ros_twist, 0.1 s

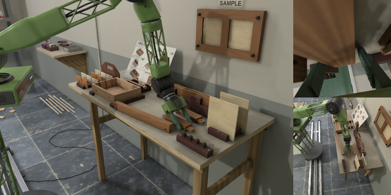R 894 -174 14, 28 -65 -71, 92 40 0, 62. Base. Camera 512 -1160 609, 18 90 -39, 98 -21 -3

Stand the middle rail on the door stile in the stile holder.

twist: {linear: {x: 0.000, y: 0.000, z: 0.000}, angular: {x: -0.04, y: 0.03, z: 0.00}}
gripper: {position: 0.022}
cmd_vel: {linear: {x: 0.000, y: 0.000}, angular: {z: 0.00}}
